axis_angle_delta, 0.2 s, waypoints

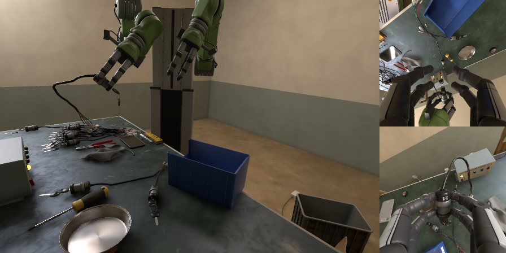R 591 -81 343, 60 -38 -71, -75 -58 -32, 23, tips 18 -19 146, 18 20 146, -18 22 146, -18 -21 146. L 509 122 373, 31 -38 -87, 93 29 21, 36, tips 18 26 147, 18 -26 146, -18 -26 146, -18 26 146. Camera 1193 239 416, -95 -9 -31, -10 99 5

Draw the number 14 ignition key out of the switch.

right position: -0.3 0.6 -0.1; rotation: 1.00 -0.02 0.00 2.5; gripper: 0.8; thumb: 0.0 1.2 -0.4; index: 0.0 -1.7 -0.7; middle: 0.0 -1.5 -0.5; ring: 0.0 1.5 -0.5
left position: 0.0 0.0 0.0; gripper: 3.7; thumb: 0.0 0.0 0.0; index: 0.0 0.0 0.0; middle: 0.0 0.0 0.0; ring: 0.0 0.0 0.0
